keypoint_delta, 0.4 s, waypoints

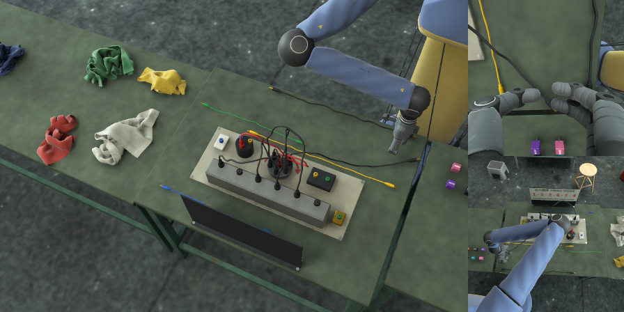R 487 1679 910, 0 100 -5, 56 5 83, 18, tips 0 -21 159, 15 19 160, -15 19 160. Base. Camera 2623, -8 88 47, 100 9 0

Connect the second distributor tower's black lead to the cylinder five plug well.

R537524469534503517492496530t500500500i500501500m500500499 B500500500
